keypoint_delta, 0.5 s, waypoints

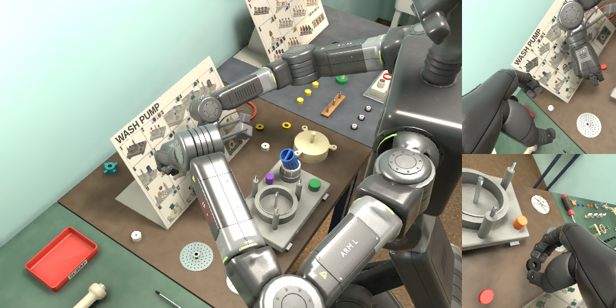R -29 1027 850, -1 100 -1, 17 -1 -99, 19, tips 15 28 125, 24 62 126, 6 62 125, -10 42 56, -22 42 51. L -89 785 679, 0 100 0, 49 0 -87, 62, tips 15 -8 124, 24 -85 125, 6 -86 125, -10 -40 66, -21 -39 59. Base. Camera 1927, 0 72 69, 100 -1 0

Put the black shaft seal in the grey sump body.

R562425486509501484506500515t501512497i499494498m500497499r500500501l500500500 L500500500502500496498500503t500500500i500500500m500500500r500500500l500500500 B500500500
